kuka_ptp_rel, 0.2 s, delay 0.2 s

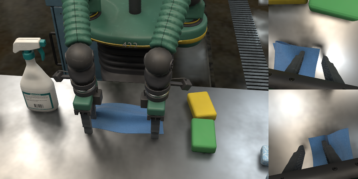R joints -12 40 1 90 0 52 103, 531 -87 6, -2 0 -100, -100 0 2, 48. L joints -2 40 11 92 -9 51 -73, 530 116 5, -3 0 -100, 100 1 -3, 48. Torso joints 615. Base. Camera 1203 132 786, -73 -9 -68, -11 99 -1

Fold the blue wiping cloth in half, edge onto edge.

R: PTP_REL {A1 -0.24, A2 -0.02, A3 -0.17, A4 0.29, A5 -0.03, A6 0.20, A7 0.36}
R: GRIP(27.8)
L: PTP_REL {A1 -0.08, A2 -0.29, A3 -0.03, A4 0.83, A5 -0.04, A6 -0.34, A7 0.20}
L: GRIP(26.2)
